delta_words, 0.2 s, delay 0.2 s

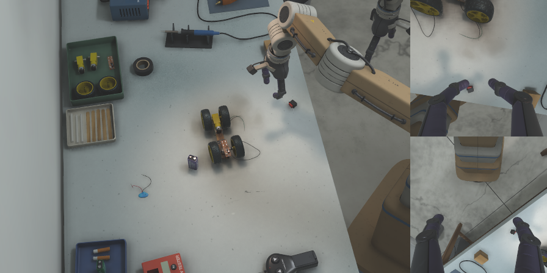R 417 1434 1277, 0 100 0, -61 0 -79, 126, tips 0 -74 146, 0 74 147. L 122 1515 1222, -8 99 8, -44 -11 89, 35, tips 0 26 146, 0 -26 147. Camera 1617, -4 82 57, 100 4 0

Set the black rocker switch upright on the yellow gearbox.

R right 0 tipaway 0 L right 32 down 9 away 4 tipaway 6 ccw 7 tipright 16 open 1t500500500i500500500
